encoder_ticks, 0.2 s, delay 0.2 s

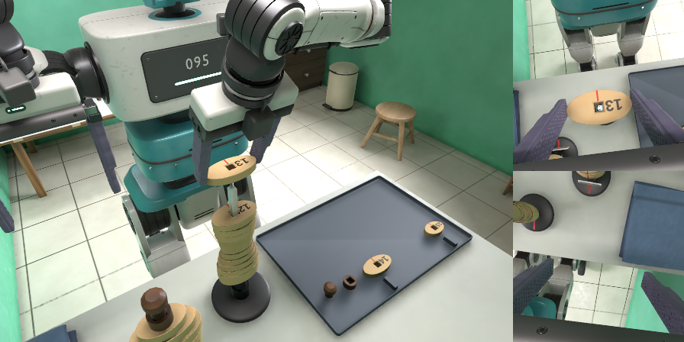R joints -9 120 37 126 -51 92 -131, 300 -290 357, 0 0 -100, 0 -100 0, 128. L joints 108 -1 -86 68 -51 107 -104, 354 -53 354, -40 0 -91, 1 100 0, 90. Torso joints 370. Base. Camera 750 -251 672, -68 42 -60, 54 84 -2
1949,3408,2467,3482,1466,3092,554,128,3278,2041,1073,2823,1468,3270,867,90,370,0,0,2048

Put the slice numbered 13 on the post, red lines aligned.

1949,3408,2468,3482,1466,3092,554,128,3254,2044,1062,2839,1449,3245,869,80,370,0,0,2048
